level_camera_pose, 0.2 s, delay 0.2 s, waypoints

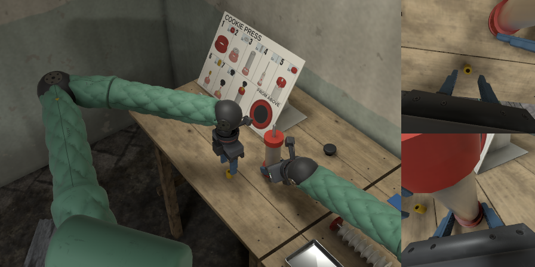R 153 1091 962, -29 64 71, 93 1 37, 60. L 12 1061 951, 0 100 0, 47 0 -88, 47. Base. Camera 1117, -5 69 72, 100 7 0
R538773491471564571593501537060 L503765488500600500547500412047 B500500500

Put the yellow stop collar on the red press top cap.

R538773491472564571593500537050 L503773488500600500547500412039 B500499500
